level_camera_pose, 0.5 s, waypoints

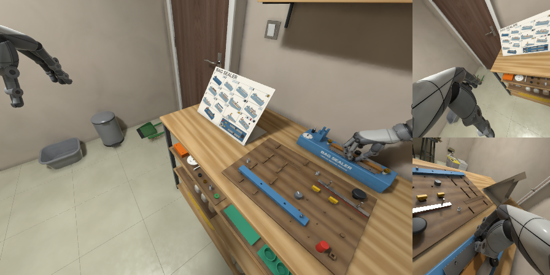R 601 488 452, -4 100 2, -86 -4 51, 11, tips 16 35 134, 26 59 136, 6 64 135, -11 43 69. L -373 155 357, 0 100 0, -6 0 -100, 104, tips 9 10 133, 25 -112 135, 6 -113 135, -11 -113 131. Base. Camera 569, 0 65 76, 100 0 0
R650622363496600502414496551011t500500500i500500500m500500500r500500500 L407539339500600500494500400104t500500500i500500500m500500500r500500500 B500500500

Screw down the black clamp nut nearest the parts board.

R650622363497600503438496578000t503530488i496485493m499485492r500501494
